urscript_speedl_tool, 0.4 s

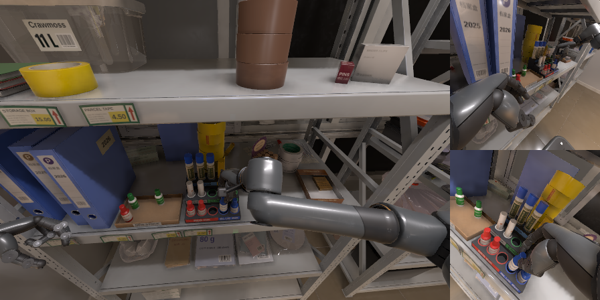R 1 436 358, -18 98 0, -31 -6 95, 6, tips 16 34 123, 25 61 125, 6 53 124, -14 43 56. L -412 430 190, 66 71 -25, -36 0 -93, 35, tips 17 -21 124, 26 -72 125, 6 -73 125, -13 -40 66. Base. Camera 1535, 0 58 81, 100 0 0

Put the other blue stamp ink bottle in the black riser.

speedl(in_tool([-0.006, -0.001, 0.035, 0.00, 0.00, 0.00]), a=5) # right
rq_move(255) # right
set_thumb([0.000, 0.000, 0.000]) # right
set_index([0.000, 0.000, 0.000]) # right
set_middle([0.000, 0.000, 0.000]) # right
set_ring([0.000, 0.000, 0.000]) # right
speedl(in_tool([0.000, 0.000, 0.000, 0.00, 0.00, 0.00]), a=5) # left
rq_move(162) # left
set_thumb([0.000, 0.000, 0.000]) # left
set_index([0.000, 0.000, 0.000]) # left
set_middle([0.000, 0.000, 0.000]) # left
set_ring([0.000, 0.000, 0.000]) # left
set_base([0.000, 0.000, 0.000])
